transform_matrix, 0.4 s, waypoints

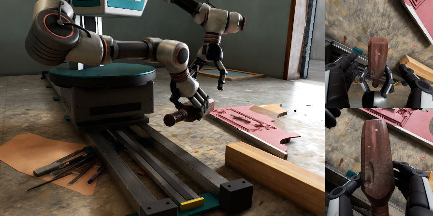R 423 -92 140, 9 51 -85, 99 -16 0, 60, tips 0 -42 145, 23 36 146, 0 36 146, -23 36 146. L 442 5 217, -4 -24 -97, 99 -17 0, 96, tips 0 58 145, 23 -57 147, 0 -56 147, -23 -56 147. Base. Camera 741 -1034 407, -40 88 -25, 91 41 1
right matrix: 0.138 0.986 0.090 0.423 0.842 -0.164 0.515 -0.092 0.522 0.005 -0.853 0.140; gripper: 0.060; thumb: 0.000 -0.042 0.145; index: 0.023 0.036 0.146; middle: 0.000 0.036 0.146; ring: -0.023 0.036 0.146
left matrix: 0.161 0.986 -0.042 0.442 0.957 -0.166 -0.237 0.005 -0.241 -0.002 -0.971 0.217; gripper: 0.096; thumb: 0.000 0.058 0.145; index: 0.023 -0.057 0.147; middle: 0.000 -0.056 0.147; ring: -0.023 -0.056 0.147
base: 0.000 0.000 0.000

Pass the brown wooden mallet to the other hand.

right matrix: 0.139 0.986 0.091 0.423 0.839 -0.166 0.519 -0.092 0.526 0.004 -0.850 0.142; gripper: 0.046; thumb: 0.000 -0.016 0.139; index: 0.023 0.021 0.143; middle: 0.000 0.021 0.143; ring: -0.023 0.021 0.144
left matrix: 0.162 0.986 -0.042 0.433 0.954 -0.167 -0.250 -0.036 -0.253 0.000 -0.967 0.163; gripper: 0.084; thumb: 0.000 0.052 0.145; index: 0.023 -0.050 0.147; middle: 0.000 -0.049 0.147; ring: -0.023 -0.049 0.147
